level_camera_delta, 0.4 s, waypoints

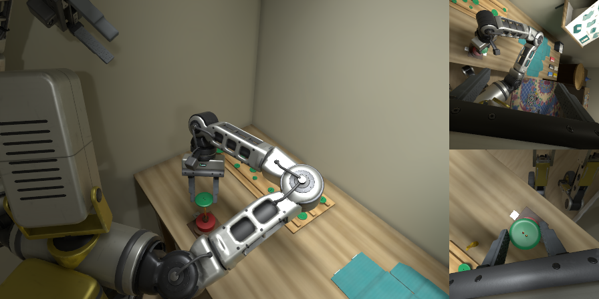R -57 606 513, -2 93 -37, -100 0 5, 52. L -203 173 486, 68 70 -19, 42 -59 -69, 110. Base. Camera 754, 0 64 77, 100 0 0

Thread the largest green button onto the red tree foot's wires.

R500530500500499500496 L499500500500499500500 B501500500
